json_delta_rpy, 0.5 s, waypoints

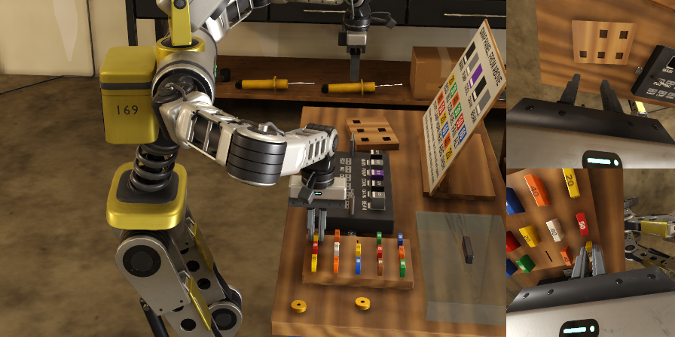R 314 -241 38, 0 0 -100, -99 13 0, 8. L 460 327 168, 0 0 -100, -13 -99 0, 39. Base. Camera 160 -1653 913, 2 89 -46, 100 -2 0

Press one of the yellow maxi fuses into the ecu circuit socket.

{"right": {"position": {"x": 0.1, "y": 0.1, "z": 13.3}, "grip": 0.00}, "left": {"position": {"x": 0.0, "y": 0.0, "z": 0.1}}}
